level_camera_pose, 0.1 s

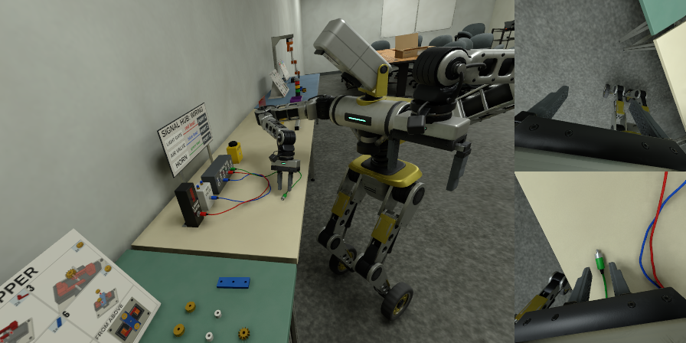R 35 556 884, -16 94 -30, -88 0 47, 32. L 303 293 458, 0 100 0, -52 0 85, 110. Base. Camera 599, -7 46 88, 99 14 0
R509639471484594470412500547032 L576573364500600500448500585110 B500500500

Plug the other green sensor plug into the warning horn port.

R508643470484594470412500547032
